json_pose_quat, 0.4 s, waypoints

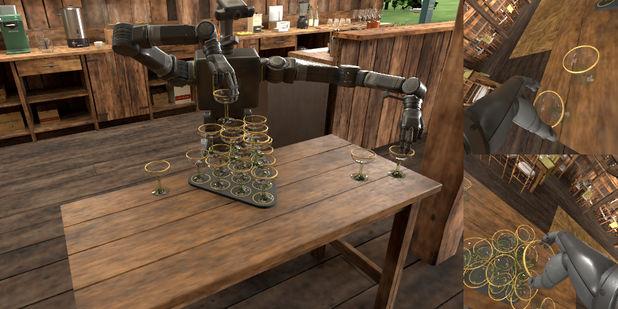R 426 -35 1095, 0 -1 -100, 91 41 0, 79, tips 15 2 124, 24 96 125, 6 96 126, -10 43 56, -22 42 51. L 458 647 872, -1 0 -100, -91 41 1, 96, tips 15 12 123, 24 -106 124, 6 -106 125, -10 -40 66, -22 -39 60. Base. Camera 1598 -119 1423, -90 8 -43, 9 100 -2
{"right": {"position": [0.426, -0.035, 1.095], "rotation": [0.004, 0.545, 0.838, -0.004], "gripper": 0.079, "thumb": [0.015, 0.002, 0.124], "index": [0.024, 0.096, 0.125], "middle": [0.006, 0.096, 0.126], "ring": [-0.010, 0.043, 0.056], "little": [-0.022, 0.042, 0.051]}, "left": {"position": [0.458, 0.647, 0.872], "rotation": [0.005, 0.544, -0.839, 0.000], "gripper": 0.096, "thumb": [0.015, 0.012, 0.123], "index": [0.024, -0.106, 0.124], "middle": [0.006, -0.106, 0.125], "ring": [-0.010, -0.040, 0.066], "little": [-0.022, -0.039, 0.060]}, "base": [0.000, 0.000, 0.000]}

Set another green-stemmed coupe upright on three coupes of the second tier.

{"right": {"position": [0.426, -0.035, 1.096], "rotation": [0.004, 0.546, 0.838, -0.003], "gripper": 0.064, "thumb": [0.018, 0.036, 0.121], "index": [0.023, 0.075, 0.126], "middle": [0.006, 0.079, 0.124], "ring": [-0.010, 0.043, 0.055], "little": [-0.021, 0.041, 0.051]}, "left": {"position": [0.459, 0.650, 0.868], "rotation": [0.004, 0.546, -0.838, -0.001], "gripper": 0.095, "index": [0.024, -0.105, 0.124], "little": [-0.021, -0.039, 0.060]}}
